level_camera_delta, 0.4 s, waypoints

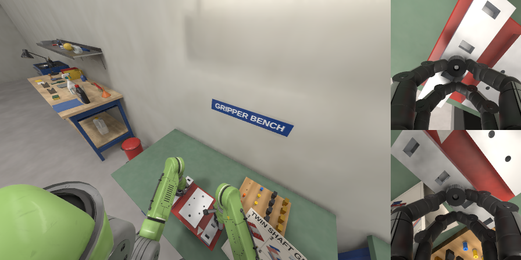R 124 759 214, 1 100 -1, -17 1 98, 20, tips 17 -18 146, 18 18 146, -18 5 146, -18 -4 146. L -94 758 348, 0 100 0, 99 0 -14, 20, tips 19 18 145, 18 -18 145, -18 -4 145, -18 5 145. Base. Camera 898, 0 64 77, 100 0 0

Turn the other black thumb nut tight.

R500499496501527500485t501529484i495458473m500462470r500539470 L500500498500500500485t498472485i503539477m500537471r500463472 B500500500
